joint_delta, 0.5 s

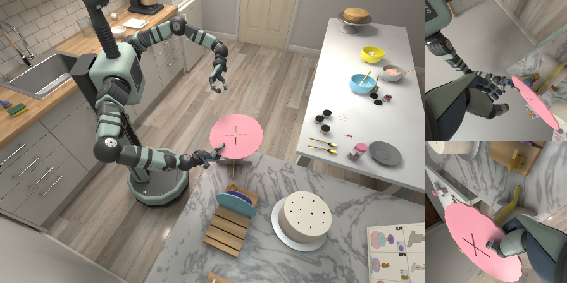R joints 121 82 24 98 -14 -19 75, 548 -370 236, 75 59 29, 29 9 -95, 0, tips 13 32 104, 18 43 106, 3 42 104, -10 41 102. L joints 115 1 24 58 -63 -39 -126, 556 -113 358, 45 -81 -38, 90 40 19, 19, tips 13 -23 105, 18 -55 105, 4 -55 105, -11 -56 102. Torso joints 816. Base. Camera 502 -957 1024, 0 62 -79, 100 -4 -3

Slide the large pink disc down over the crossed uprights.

R549501493511575512494500t503531482i498478489m501495498r500498499 L501500500501500501500501t500500500i500500500m500500500r500499500 B500500500
